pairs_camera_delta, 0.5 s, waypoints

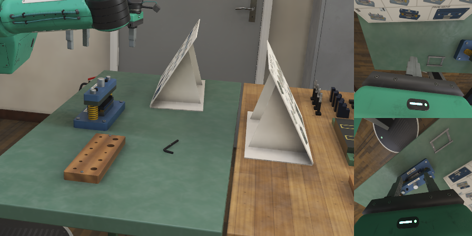R -327 -245 1677, -4 94 33, 56 -25 79, 60. L -174 -289 1973, -5 94 33, -27 31 -91, 0. Base. Camera 582, 5 -94 -34

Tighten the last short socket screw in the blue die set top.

R: position x=-17 y=-3 z=+2 rotation rx=+0.1 ry=-6.2 rz=-1.4 | L: position x=+1 y=+0 z=+0 rotation rx=+0.1 ry=+0.0 rz=+0.0 | base forward=+0 left=+0 turn_left=+0.0
